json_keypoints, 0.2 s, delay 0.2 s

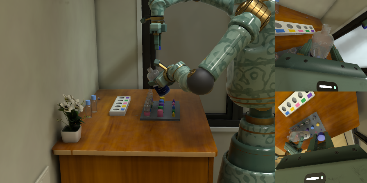R 501 -163 295, -1 0 -100, -10 -99 0, 24. L 481 -2 163, 66 -69 -32, -51 -71 49, 59. Base. Camera 143 1578 520, 25 -93 -25, -97 -26 -2
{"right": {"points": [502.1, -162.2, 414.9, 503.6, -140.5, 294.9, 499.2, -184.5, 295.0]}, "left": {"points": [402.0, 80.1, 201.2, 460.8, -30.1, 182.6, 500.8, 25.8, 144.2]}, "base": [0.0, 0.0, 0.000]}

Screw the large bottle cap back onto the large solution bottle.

{"right": {"points": [502.1, -162.2, 415.0, 503.1, -145.4, 294.9, 499.6, -179.6, 295.0]}, "left": {"points": [409.1, 57.9, 206.8, 468.6, -51.2, 189.4, 515.5, 2.1, 170.7]}, "base": [0.2, 0.0, -0.001]}
